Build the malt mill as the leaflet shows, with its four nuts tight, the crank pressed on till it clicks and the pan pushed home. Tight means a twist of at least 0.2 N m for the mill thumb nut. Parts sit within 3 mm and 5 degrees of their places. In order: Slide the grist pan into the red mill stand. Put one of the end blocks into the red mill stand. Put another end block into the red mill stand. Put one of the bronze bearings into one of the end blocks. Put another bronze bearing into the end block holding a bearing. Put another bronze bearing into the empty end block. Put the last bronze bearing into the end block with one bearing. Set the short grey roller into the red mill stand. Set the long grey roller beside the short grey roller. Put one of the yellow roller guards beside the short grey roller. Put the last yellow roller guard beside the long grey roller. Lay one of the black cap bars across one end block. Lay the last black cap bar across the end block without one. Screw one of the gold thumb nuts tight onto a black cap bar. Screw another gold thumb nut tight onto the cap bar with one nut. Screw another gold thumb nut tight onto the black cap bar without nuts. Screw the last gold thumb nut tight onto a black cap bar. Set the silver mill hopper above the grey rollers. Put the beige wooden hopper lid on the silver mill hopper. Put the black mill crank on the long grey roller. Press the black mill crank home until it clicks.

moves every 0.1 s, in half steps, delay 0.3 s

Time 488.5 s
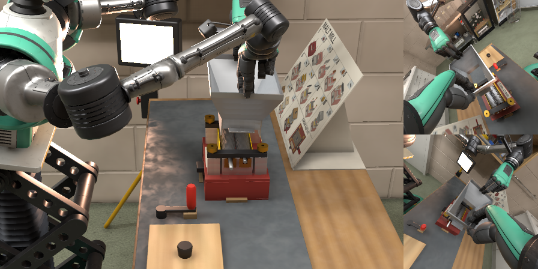C529 R522637538500600501497499600000t516550620i525562626m507562627r490543556l478542551e458608471 L521635591500600504495496600000t515454622i524442626m508441628r490457556l478458551e470626662

R501500480 L501498488 B500507500
R499498482 L501498490 B500506500
R499498488 L500498494 B500504500
R499498490
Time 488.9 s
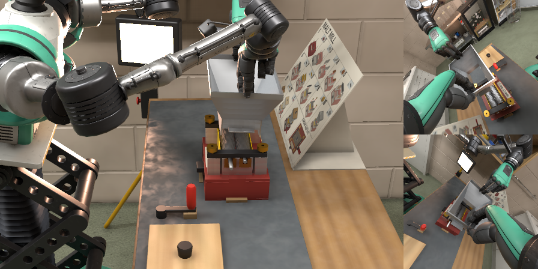C529 R522637538500600500496500600000t516550620i525562626m507562627r490543556l478542551e456609474 L521635591500600504495496600000t515454622i524441626m508441628r490457556l478458551e471626664

L498498498
hold
hold
R500498496
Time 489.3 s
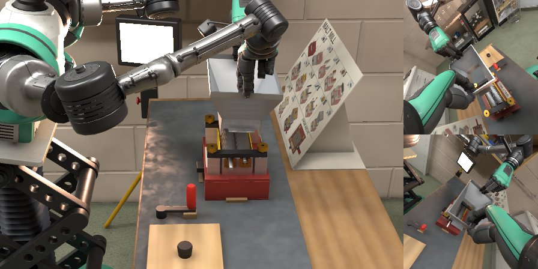C529 R522637538500600500496500600000t516550620i525562627m507562627r490543556l478542551e456609475 L521635591500600504495496600000t515454622i524441627m508441628r490457556l478458551e471626664

hold
hold
Rt502514493i497486496m499488495
hold
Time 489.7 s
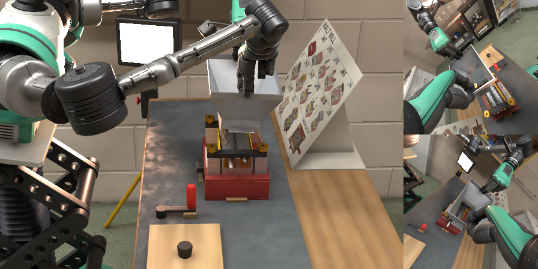C529 R522637538500600500497500600000t516550620i525562626m507562627r490543556l478542551e456609475 L521635591500600504495496600000t515454622i524441627m508441628r490457556l478458551e471626664

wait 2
R497500510 L498502502498502500500
R495504520e502490506 L498506506
R489508539e501482508 L492510524
R484508555t503516492i498488496m499490496e505472514 L487512545i498511496m498512494
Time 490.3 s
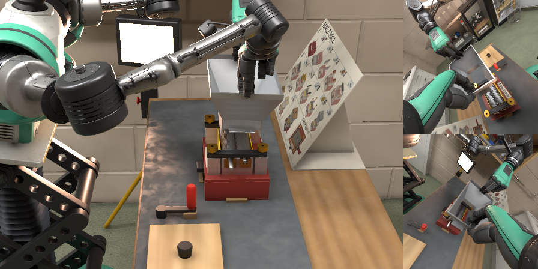C529 R522637538500600500496500600000t516550620i525562627m506563627r490543556l478542551e456609475 L521635591500600504495496600000t515454622i524441626m508441628r490457556l478458551e471626664

R484512563t503519490e505472516 L482516555
R486518557t501509496i498488495m500492496e505474516 L484518557
R489524539t499488505i500497500m501500501r500497510l501497509 L489524537
R495528520t499490505i499495500m501497501 L495524520t502482491i498513495m499513494
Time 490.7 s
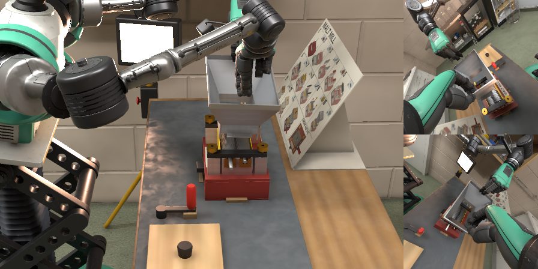C529 R521639544500600500496500600000t516552619i524557626m506556624r490543556l478542551e456605477 L520637595500600503496497600000t515454622i524443626m507443628r490457556l478458551e470628668

R498532506i499495500 L498528506
R500530500i499497499m500499500 L498530500
R500520500t501508497i498493497m500495497r500500499l500501499 L498520500
R498494500t500503499i499497499m500498499r500500497l501500497 L500494500500500500500
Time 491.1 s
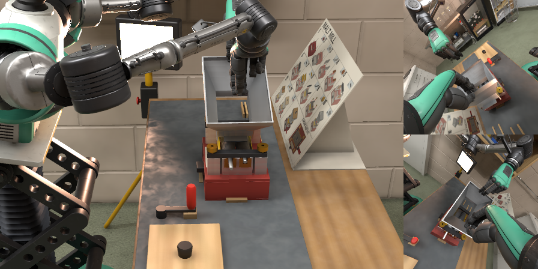C529 R519644553500600500496500600000t516547622i525555626m506555625r490540563l479539558e457603479 L518642604501600503496497600000t515454622i524442626m507443628r490457556l478458551e466632676

Rl501500497
Rr500500497l501500497
Rr500501498l500501498
hold
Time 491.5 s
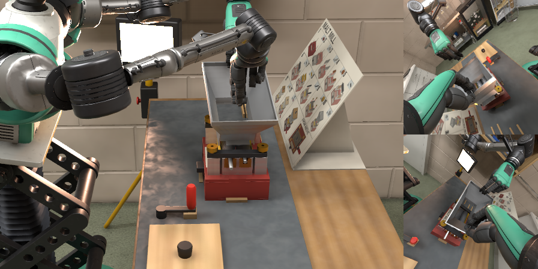C529 R519647553500600500497500600000t515545624i524552625m507553625r490540564l479539558e458604479 L518644604500600503495497600000t515454622i524442626m507443627r490457556l478458551e465633676

Rr500501499l500501499
R500500500t500501499i500498499m500500499
R502504500504500500500t500494500i500504500m500505500r500500502l500500501 Li497513495m499511495
R502512500512498501500t500486501i501512501m500512500l500499504e496506494
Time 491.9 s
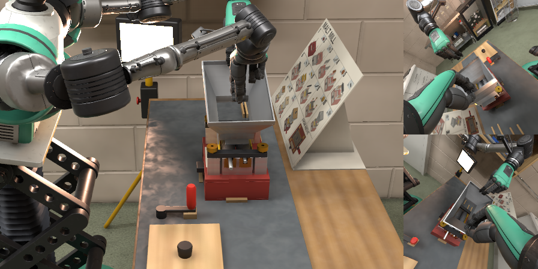C529 R519646553500600500497500600000t515544624i524552626m506553625r490541561l479540555e457603479 L518644604501600503495497600000t515454622i524443626m507443628r490457556l478458551e465633676

R504522498520498501500t500484501i500514500m500513501e495510490
R506528496524498502500r500500502e495522486
R506532494528498504500t500494500m500504500r500500502l501500501e497534484 L498498500
R506532496528496504500i500502500r500500502e499534488
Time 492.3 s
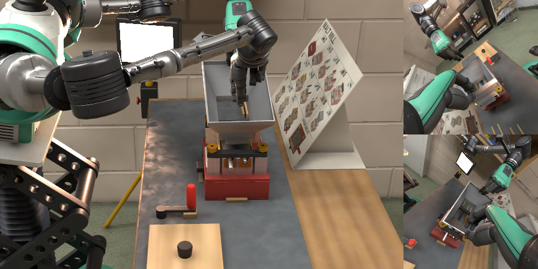C529 R519648554500600505496494600010t515535624i524560626m507561625r490541563l478539558e457604478 L518644604501600503495497600000t515454622i524443626m508443628r490457556l478458551e465633676

R506532496528496502500r500500502e499530490
R506526498524498502500e500522494
R504520498518498501500e502514498
R502512500510498501500
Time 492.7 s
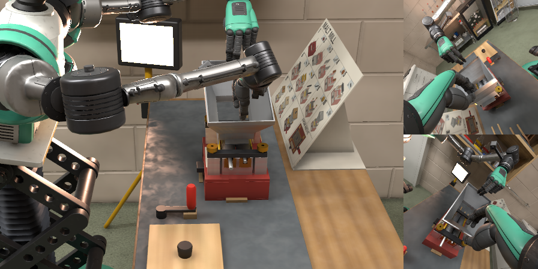C529 R521654554498597524494476597025t515527625i524567625m507567625r490541565l479539559e456610475 L518644604501600503495497600000t515454622i524442626m508443628r490457556l478458551e465633676

R500504500504500500500
Lt502480490m498510495
hold
hold
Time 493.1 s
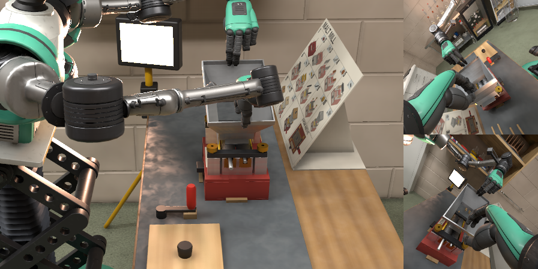C529 R522658554497594535493465593026t515526625i524567626m507567625r490541566l479539559e456613475 L518644604501600503495497600000t515454622i524442626m508443628r490457556l478458551e465633676

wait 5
R498498500
hold
R498498500
hold
hold
R498502502
R498506504
R497514508
R499518512
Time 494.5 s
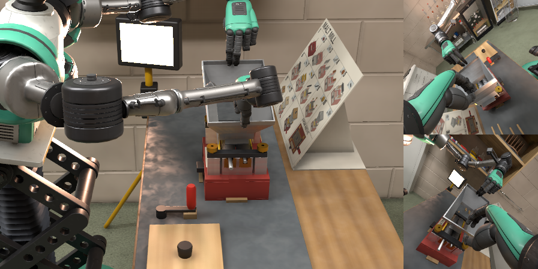C529 R521658554497594535493465593026t515526625i524567626m507567625r490541566l479539559e456613474 L518644604501600503495497600000t515454622i524442626m508443628r490457556l478458551e465633676

R499520512
R499520510
R498516506
R498510504
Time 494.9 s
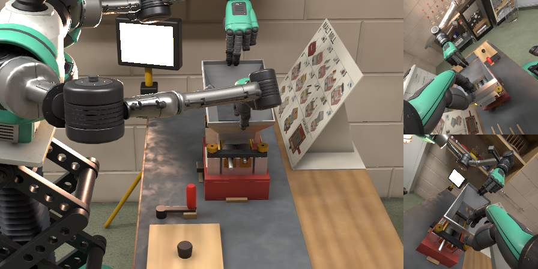C529 R521660555497594535493465593026t515526625i524567626m507567625r490541566l479539559e457614475 L518644604501600503495497600000t515454622i524442626m508443628r490457556l478458551e465633676

hold
hold
hold
Rt500506500i500494500m500495500
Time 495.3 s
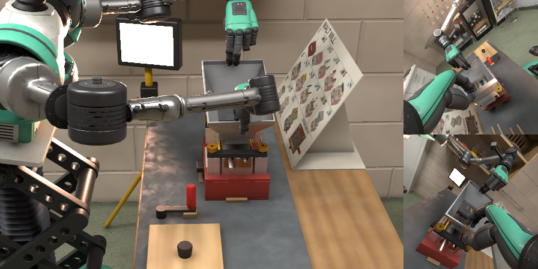C529 R521664557497594535493465593026t515526625i524567626m507567625r490541566l479539559e458615475 L518644604501600503495497600000t515454622i524442626m508443628r490457556l478458551e465633676

hold
Rt500506500i500494500m500495500
Rt500505500i500494500m500495500
Rt500505500i500494500m500495500
Rt500505500i500494500m500495500
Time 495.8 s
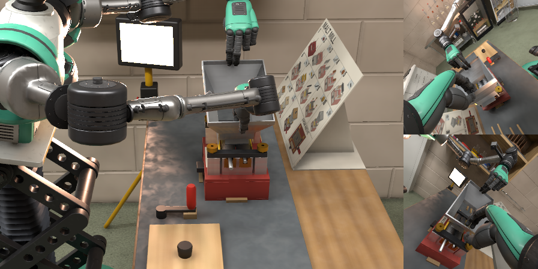C529 R521664557497594535493465593016t515531625i524562626m507563625r490541566l479539559e458615475 L518644604501600503495497600000t515454622i524442626m508443628r490457556l478458551e465633676

Rt500505500i500494500m500495500
Rt500505500i499494500m500495500
Rt500505500i499499499m500495500
Rt500506498i498494498m499497499 Lt503480490i497514495m498511495
